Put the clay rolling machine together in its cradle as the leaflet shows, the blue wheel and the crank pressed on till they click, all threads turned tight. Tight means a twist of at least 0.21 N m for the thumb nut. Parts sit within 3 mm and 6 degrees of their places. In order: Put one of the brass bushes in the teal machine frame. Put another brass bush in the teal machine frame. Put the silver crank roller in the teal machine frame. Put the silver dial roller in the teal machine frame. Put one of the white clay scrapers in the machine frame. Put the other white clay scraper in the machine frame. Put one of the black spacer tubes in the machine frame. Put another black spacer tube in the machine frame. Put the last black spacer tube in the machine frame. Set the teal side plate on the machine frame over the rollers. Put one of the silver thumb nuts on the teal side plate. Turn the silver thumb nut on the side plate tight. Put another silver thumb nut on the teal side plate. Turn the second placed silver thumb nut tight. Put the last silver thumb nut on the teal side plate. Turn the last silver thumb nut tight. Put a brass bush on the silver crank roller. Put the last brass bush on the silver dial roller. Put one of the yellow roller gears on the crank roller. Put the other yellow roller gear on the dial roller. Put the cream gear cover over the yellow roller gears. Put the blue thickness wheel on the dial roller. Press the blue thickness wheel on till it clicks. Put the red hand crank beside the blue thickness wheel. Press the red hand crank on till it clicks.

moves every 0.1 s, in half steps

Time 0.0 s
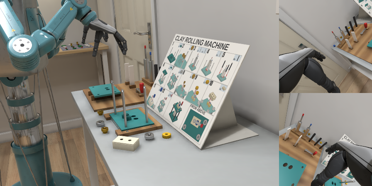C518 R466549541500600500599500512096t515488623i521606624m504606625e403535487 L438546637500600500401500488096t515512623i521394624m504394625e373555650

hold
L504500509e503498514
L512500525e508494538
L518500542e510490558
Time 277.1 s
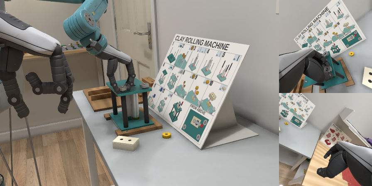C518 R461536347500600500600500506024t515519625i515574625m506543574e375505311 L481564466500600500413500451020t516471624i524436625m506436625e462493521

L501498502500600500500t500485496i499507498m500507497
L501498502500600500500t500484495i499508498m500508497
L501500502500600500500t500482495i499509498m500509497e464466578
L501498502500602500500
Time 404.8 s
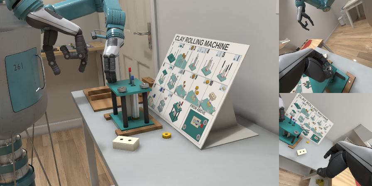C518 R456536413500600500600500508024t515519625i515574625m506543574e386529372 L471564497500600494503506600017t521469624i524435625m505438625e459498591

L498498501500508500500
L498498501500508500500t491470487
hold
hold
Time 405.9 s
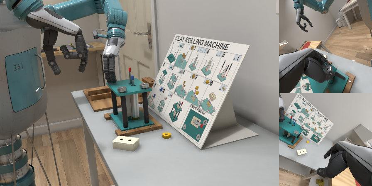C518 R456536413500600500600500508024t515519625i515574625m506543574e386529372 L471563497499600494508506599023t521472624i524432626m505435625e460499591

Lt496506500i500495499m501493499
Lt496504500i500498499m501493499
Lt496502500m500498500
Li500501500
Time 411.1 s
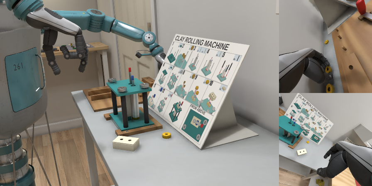C518 R456536413500600500600500508024t515519625i515574625m506543574e386529372 L528596593510599510432500573025t515473624i524433625m506433625e444520617

Lt500497500i500505500m500504500
Lt500497500i500505500m500504500
Lt500497500i500505500m500504500
Lt500501500i500499500m500505500
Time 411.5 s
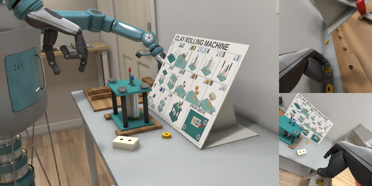C518 R456536413500600500600500508024t515519625i515574625m506543574e386529372 L528596593510599510432500573017t515471624i524439626m506438625e444520617

Lt500499500i500501500m501500500
Lt501493499i499504499m500501499
Lt501488497i499506498m500503498
L500490500t501491498
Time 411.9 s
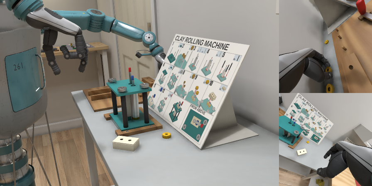C518 R456536413500600500600500508024t515519625i515574625m506543574e386529372 L528596593510599510432500573016t515470624i524439625m506439625e444520617

L500468500t501490497
L495446491m500504498e490466512
L485430473e482450515
L474432454500494500500i499506498e476452520
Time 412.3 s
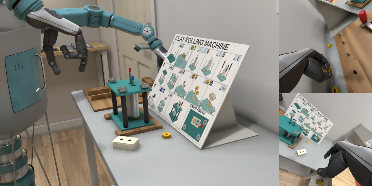C518 R456536413500600500600500508024t515519625i515574625m506543574e386529372 L527588592510599510432500573015t515470624i524439625m507439625e442514619

L461446433500482500500t501490497m499505498e474464521
L454460419500476500500t501488497i499507498e479480517
L453464411500478500500t501487496m500506498e485484510
L451468412498478501500m500506498e496484501
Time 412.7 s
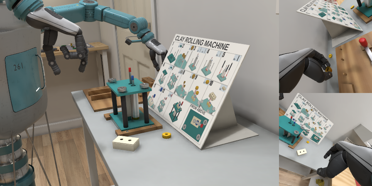C518 R456536413500600500600500508024t515519625i515574625m506543574e386529372 L517576575509599512422500563015t515469624i524439625m506439625e437508623

L450466410498478501500i498507498e509480490
L450468410500480500500i498508498e519482482
L452468409500480500500e528478472
L455468410498478501500e534476466
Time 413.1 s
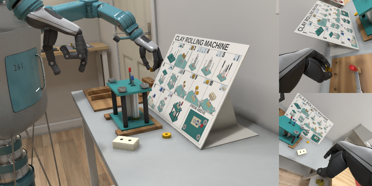C518 R456536413500600500600500508024t515519625i515574625m506543574e386529372 L506569555507599513413500550015t515469624i524439626m506439625e441504619

L456466408498478501500e544472449
L460466406499478503500e549468438
L464464407498480501500e549466427
L468464405500480500500e549464415
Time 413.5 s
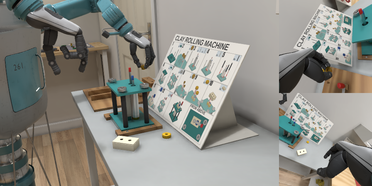C518 R456536413500600500600500508024t515519625i515574625m506543574e386529373 L498561535505599513407500535015t515469624i524440626m506439625e450497606

L470464405500480500500e545462405
L475462402500482500500e538466399
L480460403500482500500e530466394
L480460403500480500500e522470391
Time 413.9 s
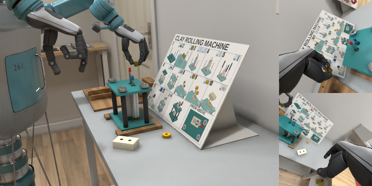C518 R456536413500600500600500508024t515519625i515574625m506543574e387529372 L492554517504599514403500524015t515469624i524440626m506439625e459489585

L482458402498480501500e513472388
L484462408498482501500e504476393
L486464413500482500500e497480403
L487478432500486500500e496492422
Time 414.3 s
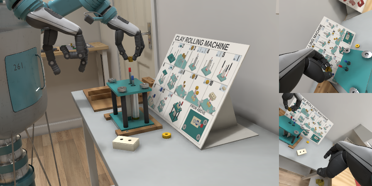C518 R456536413500600500600500508024t515519625i515574625m506543574e386529373 L488545494501599514400500507015t515469624i524440626m506439625e460484562

L493502460500492500500e499504453
L497512482e500504477
hold
hold
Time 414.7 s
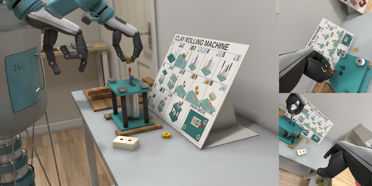C518 R456536413500600500600500508024t515519625i515574625m506543574e386529372 L487546489500599514400500503015t515469624i524440626m506439625e460484555

hold
hold
hold
L502502499
L502508499
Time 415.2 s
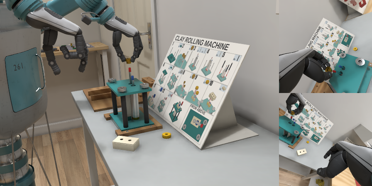C518 R456536413500600500600500508024t515519625i515574625m506543574e386529372 L487546488500599514400500503015t515469624i524440626m506439625e460484555

L501512497
L499512498
L500510500
L500508500
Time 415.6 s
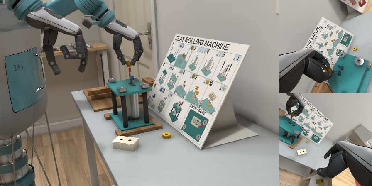C518 R456536413500600500600500508024t515519625i515574625m506543574e386529372 L487548488501599514400500503015t515469624i524440626m506439625e460486554

L502506499
L500506500
L500506500
L500506500
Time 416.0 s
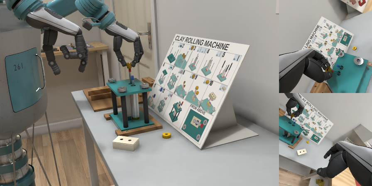C518 R456536413500600500600500508024t515519625i515574625m506543574e386529372 L487549488500599514400500504015t515469624i524440626m506439625e461486554

L500508500
L500510500
L500510500
L500512500
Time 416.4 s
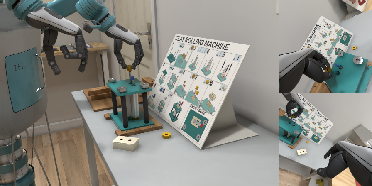C518 R456536413500600500600500508024t515519625i515574625m506543574e386529372 L487552488501599514400500503015t515469624i524440626m506439625e461487554

L500512500
L500512500
L500512500
L500512500
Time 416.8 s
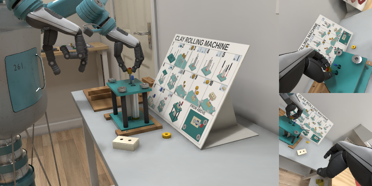C518 R456536413500600500600500508024t515519625i515574625m506543574e386529372 L487554488500599514400500503015t515469624i524440626m506439625e461489554

L500510500
L500510500
L500512500
L500512500
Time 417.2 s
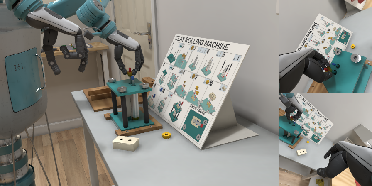C518 R456536413500600500600500508024t515519625i515574625m506543574e386529372 L487557488500599514400500504015t515469624i524440626m506439625e462490554

L500512500
L501512502
L501510502
L500510500
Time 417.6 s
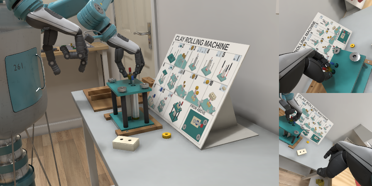C518 R456536413500600500600500508024t515519625i515574625m506543574e386529372 L487559488501599514400500504015t515469624i524440626m506439625e462492554

L500512500
L500512500
L500512500
L500510500
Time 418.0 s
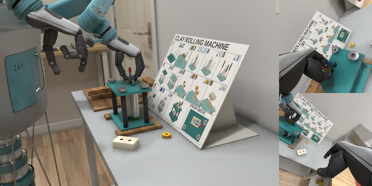C518 R456536413500600500600500508024t515519625i515574625m506543574e386529372 L487562488500599514400500504015t515469624i524440626m506439625e463493553

L500508500
L500506500t503487497
L500506500
L500506500
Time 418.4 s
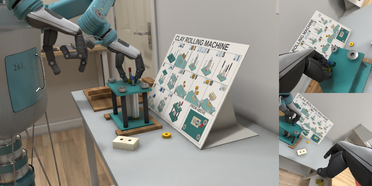C518 R456536413500600500600500508024t515519625i515574625m506543574e386529372 L487563488501599514400500504015t516470624i524440626m506440625e463494553

L500506500
hold
hold
hold
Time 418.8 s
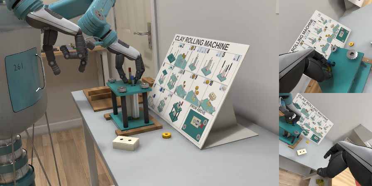C518 R456536413500600500600500508024t515519625i515574625m506543574e386529372 L487564488501599514400500504015t516470624i524440626m506440625e463494553

Lt500488497i499507498m500504499
Lt500495499i499503499m500502499
Lt500501500i500499500m500500499
Lm500499500
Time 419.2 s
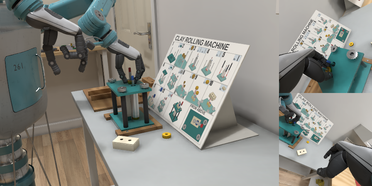C518 R456536413500600500600500508024t515519625i515574625m506543574e386529372 L487564488501599514400500504016t516471625i524439626m506439625e463494553

Lt501501500i500498500m500498500
Lt501502500i500497500m500497500
Lt500504500i500494500m500495500
Lt499507500i500489500m500492501
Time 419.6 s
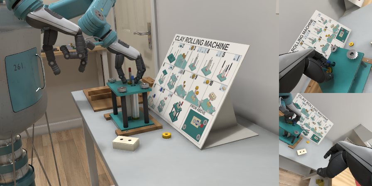C518 R456536413500600500600500508024t515519625i515574625m506543574e386529372 L487564488501599514400500504025t516475625i524434626m506435625e463494553

Lt499504500
Li500493500m500496500
Li500498500m500498500
Li500501500
Li500502500
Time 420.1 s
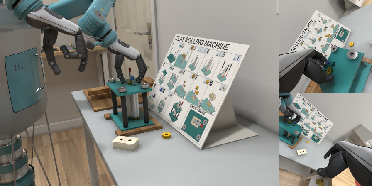C518 R456536413500600500600500508024t515519625i515574625m506543574e386529372 L487564488501599514400500504035t515478625i524427626m506429626e463494553

L500482500e496486501
L500460500e493472503
L501432502e488462509
L503416507500498500500e485454517
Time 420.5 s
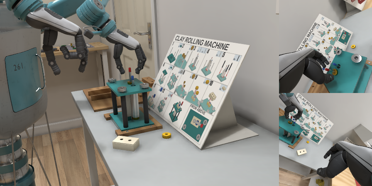C518 R456536413500600500600500508024t515519625i515574625m506543574e386529372 L487553489501599514400500503034t515478625i524428626m506429626e462489554

L510442537497488499500e491468531
L518488570497474497500
L526518595496468495500
L529528603494466496500
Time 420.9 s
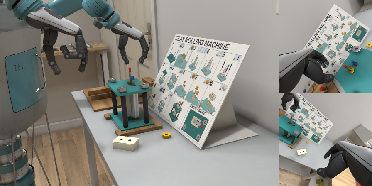C518 R456536413500600500600500508024t515519625i515574625m506543574e386529372 L492551504501599511401503485034t515478625i524428626m506429626e461486564

L529530604494464496500
L529530604494464496500e494512569
L528528605496464495500
L528528605496464495500
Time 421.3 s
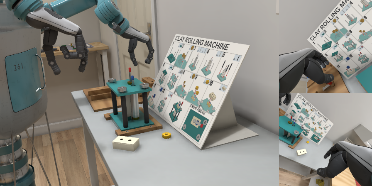C518 R456536413500600500600500508024t515519625i515574625m506543574e386529372 L497556524502600507408504462034t515478625i524428626m506429626e460490581

L527530603494466496500
L529530603493466494500e482520565
L527528603495464493500
L528526605496464495500
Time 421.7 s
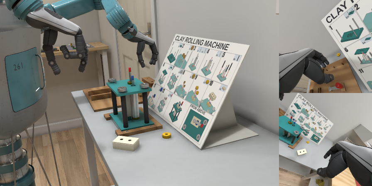C518 R456536413500600500600500508024t515519625i515574625m506543574e386529372 L504563549505600503423505436034t515478625i524428626m506429626e456495595

L528530605494464496500
L529530604494466496500e477524547
L527530603496466495500e477518541
L529526603495464493500e476520539
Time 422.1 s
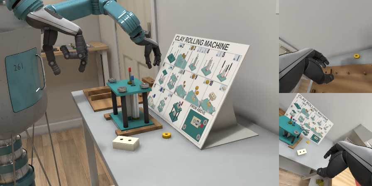C518 R456536413500600500600500508024t515519625i515574625m506543574e386529372 L510570572507600500443504418034t515478625i524428626m506429626e451500606

L529528603493464494500e479522534
L527530603494466496500e481522529
L527530603496466495500e483520524
L526528601496466495500e488520518
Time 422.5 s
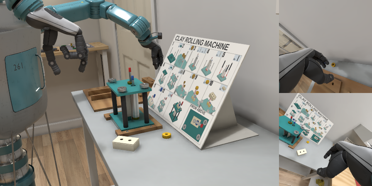C518 R456536413500600500600500508024t515519625i515574625m506543574e386529372 L516575592510599498463502407034t515478625i524428626m506429626e447505613

L522532584496470495500e497522508
L516536558497478497500e504518499
L510540532499488496500
L505540513
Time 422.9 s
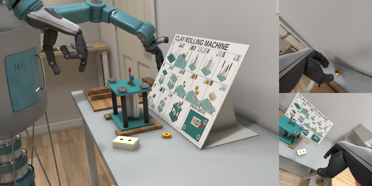C518 R456536413500600500600500508024t515519625i515574625m506543574e386529372 L520584606513599497480500402034t515478625i524428626m506429626e447509613

L501528504
L500510500
hold
hold
hold
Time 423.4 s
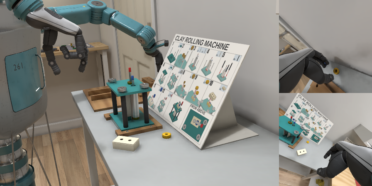C518 R456536413500600500600500508024t515519625i515574625m506543574e386529372 L520587606514599497480500402034t515478625i524428626m506429626e448511613

L507514497
L517526494
L519532493
L515530494
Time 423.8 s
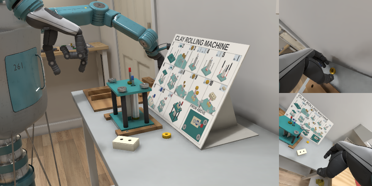C518 R456536413500600500600500508024t515519625i515574625m506543574e386529372 L523591605514599497480500402034t515478625i524428626m506429626e451513610

L509528496
L506524498500500500500
L503514501
L500504500
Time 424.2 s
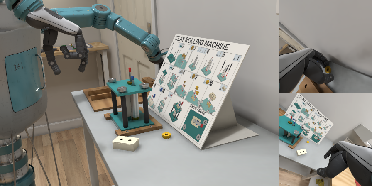C518 R456536413500600500600500508024t515519625i515574625m506543574e386529372 L524596605514599497480500402034t515478625i524428626m506429626e452516607

hold
hold
Lt500496500i500504500m500503500
Lt500494500i500506500m500506500
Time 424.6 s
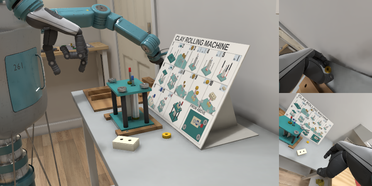C518 R456536413500600500600500508024t515519625i515574625m506543574e386529372 L524596604514599497480500402030t516476625i524430626m506431626e452516607

Lt500494500i500506500
Lt500494500i500506500m500506500
Lt499495500i500506500m500506500
Lt499495500i500506500m500506500
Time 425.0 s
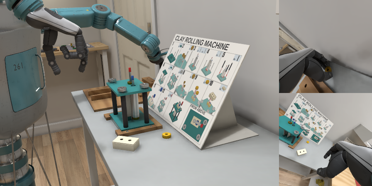C518 R456536413500600500600500508024t515519625i515574625m506543574e386529372 L524596604514599497480500402018t515470625i524437626m506437626e452516607

Lt500499500m500501500
Lt501493498i499503499m500503498
Lt501487496i499504498m500505497
Lt502483494i499506497m500507496
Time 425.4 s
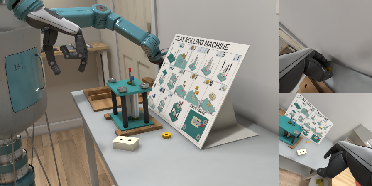C518 R456536413500600500600500508024t515519625i515574625m506543574e386529372 L524596605514599497480500402015t515469625i524439626m506438625e452516607

L500498500i499507497m500507497
L500480500t501486495
L499456496t501486496
L495436481e494462507
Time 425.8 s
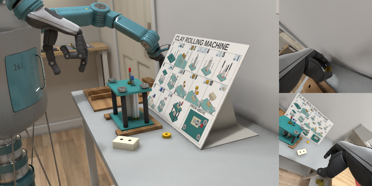C518 R456536413500600500600500508024t515519625i515574625m506543574e386529372 L524590604514599497480500402014t516468624i524439625m507438625e451514609

L490428463500502500500
L486438447500514500500
L482456436501526502500
L478466421501530502500
